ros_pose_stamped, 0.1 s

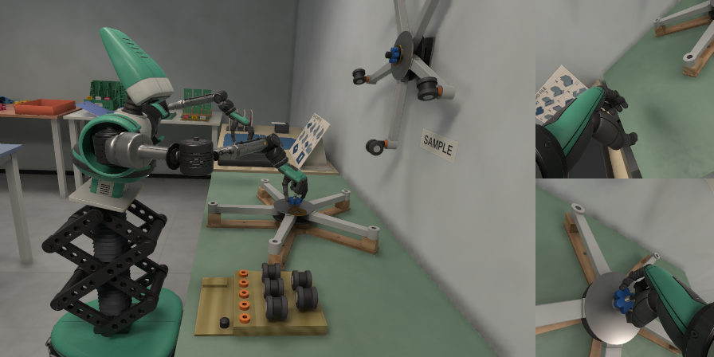R 671 -108 111, 1 1 -100, 96 -29 0, 19, tips -10 23 120, 22 69 126, 6 45 63, -10 42 56, -22 41 51. L 475 407 205, 0 0 -100, -100 9 0, 53, tips 15 -13 125, 21 -80 126, 4 -80 125, -13 -80 121, -28 -82 109. Base. Camera 451 -1355 590, 9 95 -31, 100 -7 6
right_pose: {position: {x: 0.6709, y: -0.1083, z: 0.1107}, orientation: {x: -0.804, y: -0.595, z: -0.008, w: 0.003}}
right_gripper: {position: 0.0186}
right_thumb: {thumb_x: -0.0098, thumb_y: 0.0235, thumb_z: 0.1198}
right_index: {index_x: 0.0224, index_y: 0.0693, index_z: 0.1260}
right_middle: {middle_x: 0.0064, middle_y: 0.0448, middle_z: 0.0627}
right_ring: {ring_x: -0.0104, ring_y: 0.0422, ring_z: 0.0562}
right_little: {little_x: -0.0218, little_y: 0.0414, little_z: 0.0510}
left_pose: {position: {x: 0.4754, y: 0.4065, z: 0.2053}, orientation: {x: 0.675, y: -0.738, z: 0.002, w: 0.000}}
left_gripper: {position: 0.0525}
left_thumb: {thumb_x: 0.0151, thumb_y: -0.0129, thumb_z: 0.1245}
left_index: {index_x: 0.0212, index_y: -0.0804, index_z: 0.1258}
left_middle: {middle_x: 0.0042, middle_y: -0.0804, middle_z: 0.1255}
left_ring: {ring_x: -0.0129, ring_y: -0.0802, ring_z: 0.1214}
left_little: {little_x: -0.0278, little_y: -0.0824, little_z: 0.1092}
base: {forward: 0.0000, left: 0.0000, turn_left: 0.000}

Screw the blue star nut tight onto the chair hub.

right_pose: {position: {x: 0.6695, y: -0.1167, z: 0.1109}, orientation: {x: -0.816, y: -0.578, z: 0.001, w: 0.002}}
right_gripper: {position: 0.0161}
right_thumb: {thumb_x: 0.0118, thumb_y: 0.0209, thumb_z: 0.1233}
right_index: {index_x: 0.0159, index_y: 0.0719, index_z: 0.1245}
right_middle: {middle_x: 0.0064, middle_y: 0.0427, middle_z: 0.0704}
right_ring: {ring_x: -0.0104, ring_y: 0.0417, ring_z: 0.0613}
right_little: {little_x: -0.0208, little_y: 0.0399, little_z: 0.0561}
left_pose: {position: {x: 0.4743, y: 0.4049, z: 0.2066}, orientation: {x: 0.675, y: -0.738, z: 0.002, w: -0.001}}
left_thumb: {thumb_x: 0.0152, thumb_y: -0.0129, thumb_z: 0.1245}
left_index: {index_x: 0.0212, index_y: -0.0806, index_z: 0.1258}
left_middle: {middle_x: 0.0043, middle_y: -0.0806, middle_z: 0.1254}
left_ring: {ring_x: -0.0129, ring_y: -0.0804, ring_z: 0.1214}
left_little: {little_x: -0.0278, little_y: -0.0826, little_z: 0.1092}
